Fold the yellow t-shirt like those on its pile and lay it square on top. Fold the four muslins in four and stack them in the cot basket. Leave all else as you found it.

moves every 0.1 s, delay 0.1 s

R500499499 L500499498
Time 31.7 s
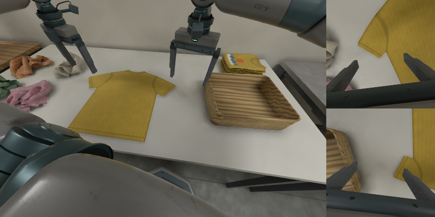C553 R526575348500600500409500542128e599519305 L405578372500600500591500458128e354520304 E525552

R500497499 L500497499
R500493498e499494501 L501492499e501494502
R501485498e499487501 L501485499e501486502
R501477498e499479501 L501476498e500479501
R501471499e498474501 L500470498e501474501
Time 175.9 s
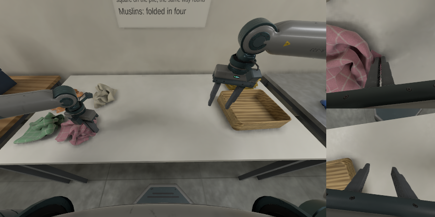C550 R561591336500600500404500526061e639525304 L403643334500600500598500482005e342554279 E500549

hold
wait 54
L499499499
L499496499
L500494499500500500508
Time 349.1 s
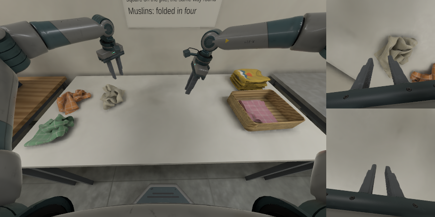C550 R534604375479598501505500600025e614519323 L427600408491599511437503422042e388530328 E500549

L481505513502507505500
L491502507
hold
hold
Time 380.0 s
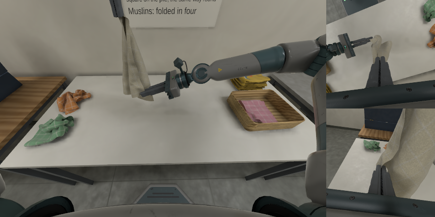C550 R476586350410543504504500600002e614532327 L465518363501600499402501518002e406481310 E500549

R534479492500496486500e515471481 L496501488499510499500
R535479492500497485500e514467479 L496502488499510499500
R536478492500498485500e512466478 L497503488499510499500
R535478492500498485500e510467478 L497503488499510498500
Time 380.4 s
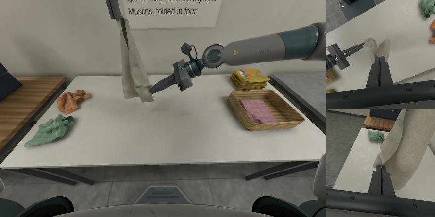C550 R486580348417555501501499600002e620521320 L464519360502600498404502528002e403482310 E500549

R535477492500498485500e508468478 L497503488499510498500
R535477492500498485500e506470479 L497504487499510498500
R535476492500499485500e505471479 L496505487499510499500
R535476492500499485500e504473480 L497506486499510499500
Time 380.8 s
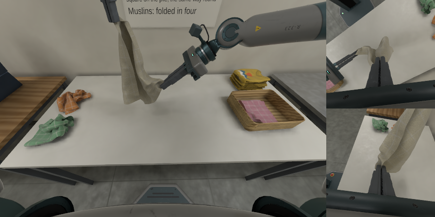C550 R500571345429570499498499600002e624509311 L463520356504600497409505540002e399484309 E500549

R535477492500499485500e503475480 L497507485499510499500
R535477491500499485500e501476481 L497508484499510498500
R535477490499499483500e497474482 L497510483499511498500
R535476489498499481500e492471484 L498512482498513498500
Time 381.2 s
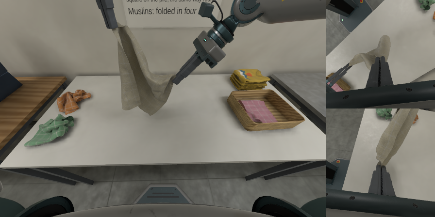C550 R512563343442581499498500600002e626500303 L462523352505600495414506551002e395486309 E500549

R535476487497499479500e486469486 L498517479498514498500
R535475486496500478500e482468487 L498523477498515498500
R533477485496500478500e479469489 L498527476498515497500
R530479485496501478500 L498528476498515497500
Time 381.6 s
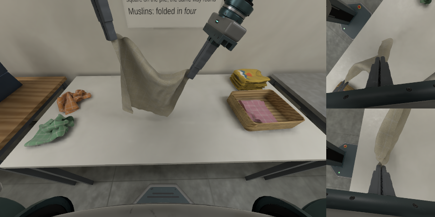C550 R525555339462593496498504600002e623490297 L462530345506600493424509564002e390490309 E500549

R525486486496500479500 L498527477498514497500
R521491488496500481500 L498525479498513498500
R517496489496500484500 L499522482498511498500e489514502
R514498490497500487500 L500520484498510498500e491511501
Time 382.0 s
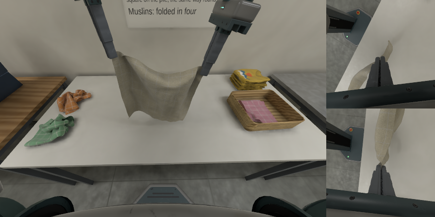C550 R534551334485599491499509600002e616481294 L461539338507599490436512576002e384496309 E500549

R511499491497499489500 L500518485499509498500
R509500491498499491500 L500516486499508498500
R506499493498499492500 L500514488499507498500
R505500494498499493500 L500512490499506499500
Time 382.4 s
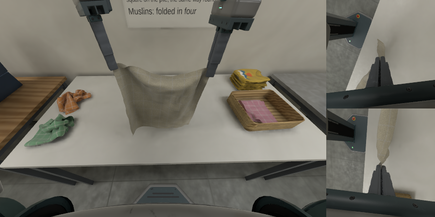C550 R537550332498599488500512599002e611477294 L461546333508599488445515582002e380500309 E500549

R504499495498499495500 L500510492499505499500
R503500496498500496500 L500508493500504499500
R502499496 L500505495500503499500
R501499497500500498500 L500503496
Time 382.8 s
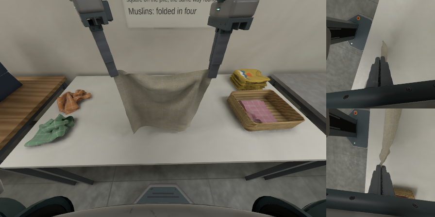C550 R539550330504599486500514599002e608475295 L461550330509599486450516585002e379503310 E500549

R501499498500500499500 L500501497
hold
hold
hold
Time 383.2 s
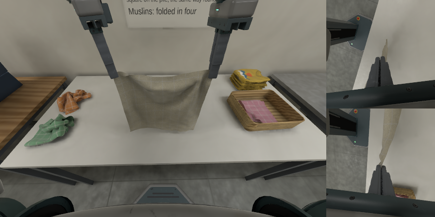C550 R539550330505599486501514599002e608475295 L461550330509599486451516585002e378503310 E500549

hold
hold
L502499499
hold
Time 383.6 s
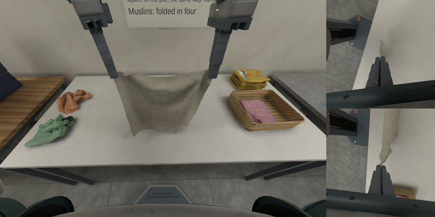C550 R539550330505599486501514599002e607475295 L461550330509599486451516585002e378503310 E500549

hold
hold
hold
hold
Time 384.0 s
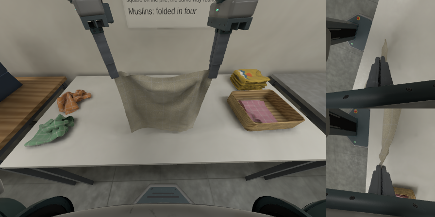C550 R539550330505599486501514599002e607475295 L462550330509599486450516585002e378503310 E500549

hold
hold
hold
hold
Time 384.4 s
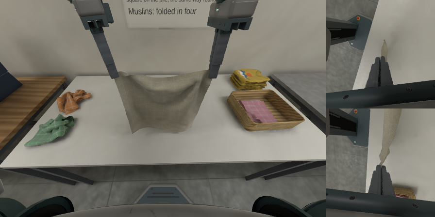C550 R539550330505599486501514599002e607475295 L462550330509599486451516585002e378503310 E500549

hold
hold
hold
hold
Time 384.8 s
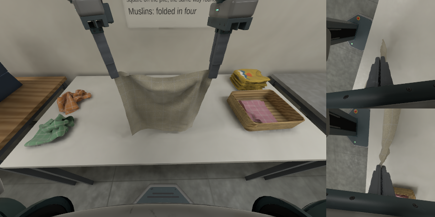C550 R539550330505599486501514599002e607475295 L462550330509599486450516585002e378503310 E500549

hold
hold
hold
hold
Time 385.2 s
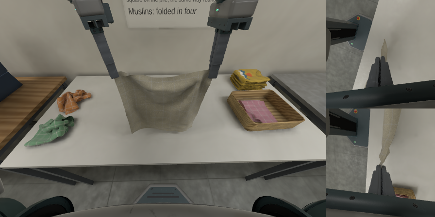C550 R539550330505599486501514599002e607475295 L461550330509599486450516585002e378503310 E500549

hold
hold
hold
hold
hold
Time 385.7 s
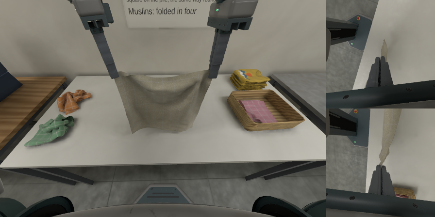C550 R539550330505599486501514599002e607475295 L461550330509599486450516585002e378503310 E500549

hold
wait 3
R500502496 L500502496
R501505492499500500500e500500500 L499505492499501500500
R502509487498500500500e502501499 L498509487498501500500
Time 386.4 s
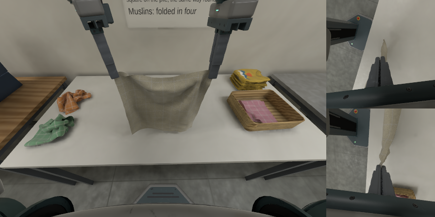C550 R539551330505599486501514599002e607475295 L461551330509599486451516585002e378503310 E500549

R502512483497500500500 L497512483497500500500
R502512484 L497512484
R501510487498500500500 L498510487498500500500
R501507493 L499507493e497502499
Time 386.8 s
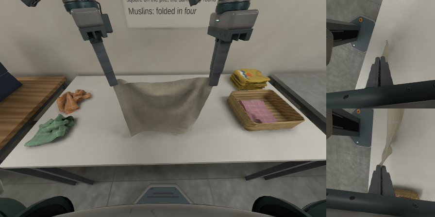C550 R539555325505598483501516599002e609475294 L460555325509598484451519585002e376505309 E500549

R501507498 L500507498499500500500
R501511503499500500500 L500510503
R501516507 L500515507499499500500
R500521512498500500500 L500520512499498500500
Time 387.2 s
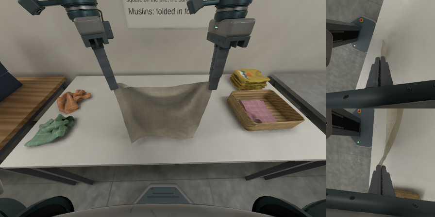C550 R540558325505598482501518598002e609476295 L460558325509598482451520585002e375506309 E500549

R500523517 L500524518498497501500
R500524525e492514522 L500525525498495501500e506514513
R500524532e489515524 L501525532498493502500e509513514
R501524539499500500500e487517527 L500523538499492502500e511512515
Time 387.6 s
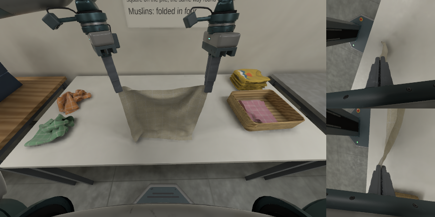C550 R540566331505598480501520598002e608480301 L460566332509598480447522582002e376511313 E500549

R501524542e486520528 L500523542499491502500e513514516
R501524543e486521527 L500523543500491502500e513514516
R500524542e486521526 L501524543501490501500e514514516
R500524540502500500500e486521524 L501524541501490502500e513513516
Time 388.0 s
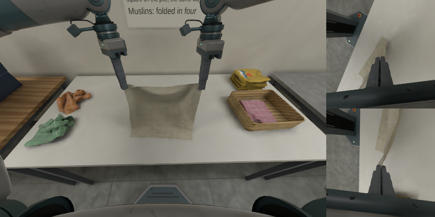C550 R540575346505598479501521598002e603486310 L460575346508597479438522575002e380515318 E500549

R500524540e486521524 L501524540502490502500e515513515
R500525539503500500500e486522523 L500525540502490502500e516513515
R500526540503499500500 L501525540502490502500e516514515
R500526540503499500500e489532525 L501525540502490502500e518514515
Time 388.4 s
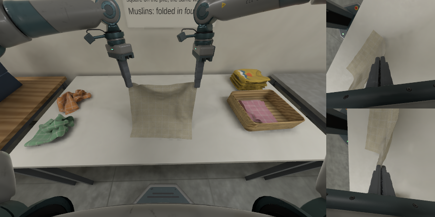C550 R540582358505598480501520598002e599494318 L460582358509598480430520569002e385520323 E500549

R500525540503500500500e491535525 L501525540502490502500e519516515
R500525540503500500500e489534523 L501525540503490501500e519515515
R500525540504500500500e485528520 L501525540504490501500e519515514
R500526540505500500500e483525518 L500525540504490501500e519515514
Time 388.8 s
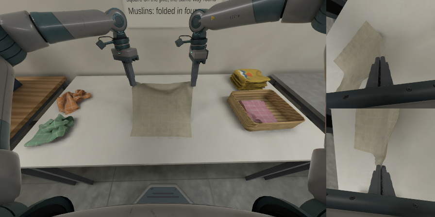C550 R539591372505598482501518598002e595504326 L461591373509598483422518560002e391524327 E500549

R499525539506500500500 L500525540504490501500e521515514
R499525540505500500500 L500525540504490502500
R500525540505500500500 L501525540505490502500
R500526540506499500500 L501525540506490502500
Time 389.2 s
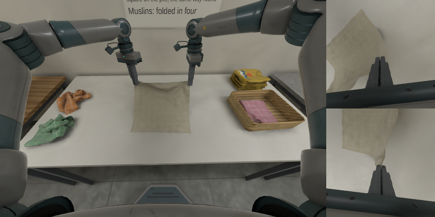C550 R539602388505599488501512599002e589512331 L461602388509599488415514550002e397529332 E500549

R501525539507499500500 L501525539506490501500
R500524537508499500500 L500524537506490500500
R500522534508500500500 L500522534507490500500e518516509
R500519530507500500500 L500519530506491500500e518511507
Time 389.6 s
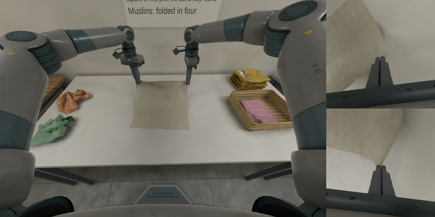C550 R539611402505600495500505600002e583521336 L461610402509599495409511540002e404535336 E500549

R500516525506500500500 L501516525506492500500e517512508
R501513520505500500500 L500513520505493500500e515511507
R500510516504500500500 L501510515504495500500
R500507511504500500500 L500506511503496500500
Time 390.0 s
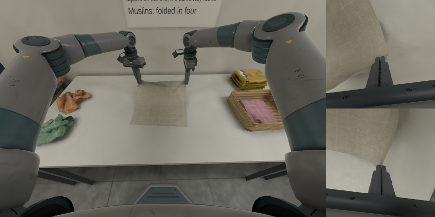C550 R539616410505600500500500600002e579527339 L461616410509600501406509533002e409539338 E500549

R500504507 L500504506
L500502503
hold
hold
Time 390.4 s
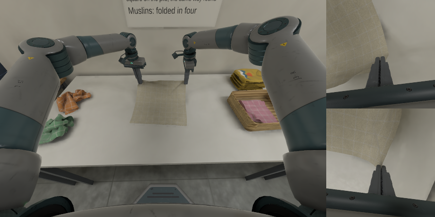C550 R539618414505600503500497600002e578529339 L461618414509600503405508530002e410540338 E500549

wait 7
R500497497 L500497497
R500496494501500500500 L499496495501501501500
R499493490502501500500 L498493491502502501500
R498490485502502500500 L497490487502503500500
